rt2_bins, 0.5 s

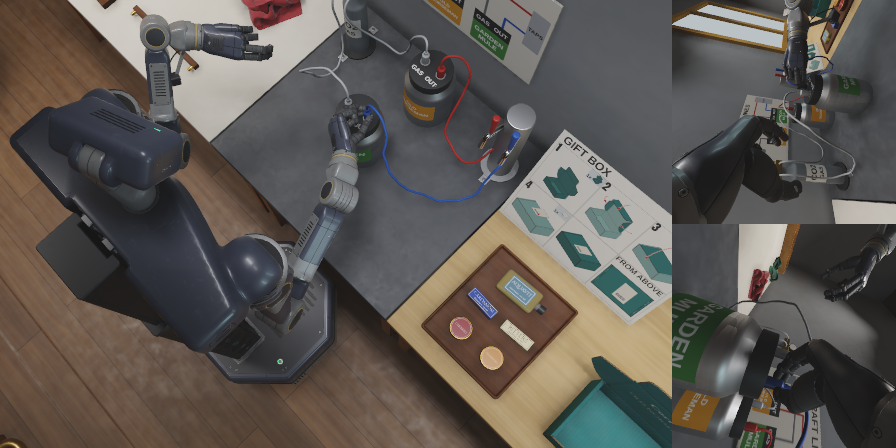R 521 -32 229, 96 3 -29, 1 99 14, 9, tips 15 34 124, 25 56 125, 10 59 128, -10 43 56, -22 42 51. L 450 260 291, 72 -4 -70, -23 93 -29, 63, tips 15 -8 124, 24 -85 126, 6 -86 125, -10 -40 66, -21 -39 59. Base. Camera 89 -536 1556, 14 26 -96, 71 -70 -8

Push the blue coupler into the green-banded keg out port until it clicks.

0 128 128 128 128 128 128 215 125 102 138 131 143 133 132 147 137 128 128 128 128 128 128 128 128 128 128 128 128 90 128 128 128 128 128 128 128 128 128 128 128 128 128 128 128 128 128 128
